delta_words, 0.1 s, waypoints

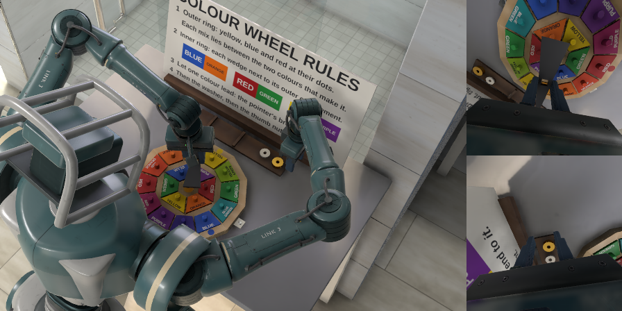R 210 1335 872, 0 100 0, -57 0 -82, 38. L -47 1296 849, 10 99 7, -99 10 10, 25. Base. Camera 1401, 3 83 55, 100 -4 0

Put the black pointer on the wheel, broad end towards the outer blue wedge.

R right 0 L left 14 down 3 near 27 tipaway 1 ccw 22 tipright 1 close 10
